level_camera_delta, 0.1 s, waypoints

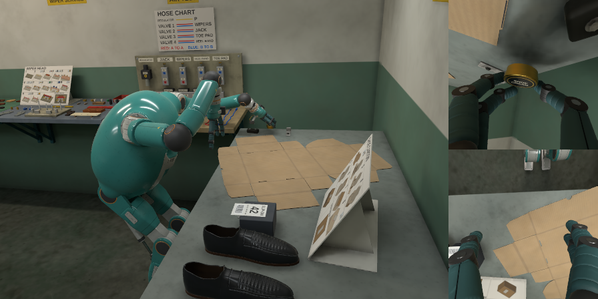R -63 513 1406, 0 100 0, 22 0 98, 126, tips 0 -75 146, 12 74 147, -12 74 147. L 235 681 2073, 65 71 26, -46 9 89, 32, tips 0 24 145, 12 -33 147, -12 -16 144. Base. Camera 735, -2 37 93, 100 6 0

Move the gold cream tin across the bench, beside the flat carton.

R500500500 L506517500500499500485t500488496i500518496m500503499 B500500500
